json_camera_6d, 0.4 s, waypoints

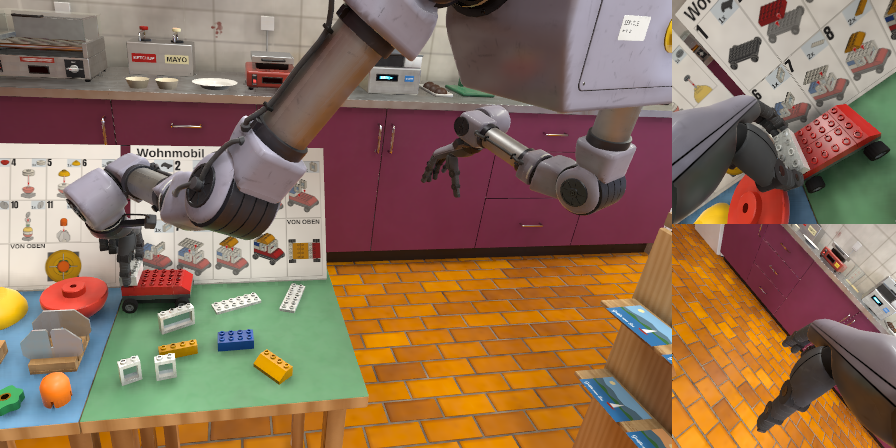R 282 -104 1306, -7 90 43, -52 -40 76, 96, tips 15 -12 123, 26 105 124, 5 106 125, -16 106 122, -40 102 103. L -405 88 964, -7 90 43, 16 43 -89, 57, tips 15 -8 124, 24 -80 125, 5 -81 125, -12 -42 56, -28 -40 51. Base. Camera 597, 7 -90 -43
{"right": {"position": [0.282, -0.104, 1.306], "rotation": [-0.854, 0.167, -0.493, -0.516, -0.403, 0.756], "gripper": 0.096, "thumb": [0.015, -0.012, 0.123], "index": [0.026, 0.105, 0.124], "middle": [0.005, 0.106, 0.125], "ring": [-0.016, 0.106, 0.122], "little": [-0.040, 0.102, 0.103]}, "left": {"position": [-0.405, 0.088, 0.964], "rotation": [0.984, -0.004, 0.179, 0.163, 0.434, -0.886], "gripper": 0.057, "thumb": [0.015, -0.008, 0.124], "index": [0.024, -0.080, 0.125], "middle": [0.005, -0.081, 0.125], "ring": [-0.012, -0.042, 0.056], "little": [-0.028, -0.040, 0.051]}, "base": [0.000, 0.000, 0.000]}

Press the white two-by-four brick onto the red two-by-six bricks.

{"right": {"position": [0.282, -0.103, 1.306], "rotation": [-0.854, 0.167, -0.493, -0.516, -0.403, 0.756], "gripper": 0.096, "thumb": [0.015, -0.012, 0.123], "index": [0.026, 0.105, 0.124], "middle": [0.005, 0.106, 0.125], "ring": [-0.016, 0.106, 0.122], "little": [-0.040, 0.102, 0.103]}, "left": {"position": [-0.404, 0.090, 0.963], "rotation": [0.984, -0.004, 0.179, 0.163, 0.434, -0.886], "gripper": 0.043, "thumb": [0.019, -0.050, 0.115], "index": [0.022, -0.060, 0.122], "middle": [0.005, -0.060, 0.119], "ring": [-0.012, -0.042, 0.056], "little": [-0.027, -0.040, 0.051]}, "base": [0.000, 0.000, 0.000]}
